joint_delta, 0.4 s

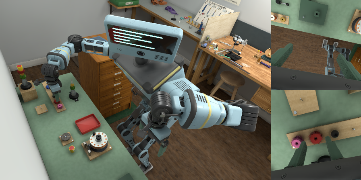R joints 120 52 -92 99 -91 88 -134, 535 -291 57, 0 0 -100, 1 -100 0, 47. L joints 37 120 19 120 129 -95 35, 347 379 296, 0 0 -100, 0 -100 0, 110. Torso joints 352. Base. Camera 705 660 944, -49 -57 -66, -82 57 11

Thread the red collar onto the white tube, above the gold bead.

R476498493499481476502500 B500500500
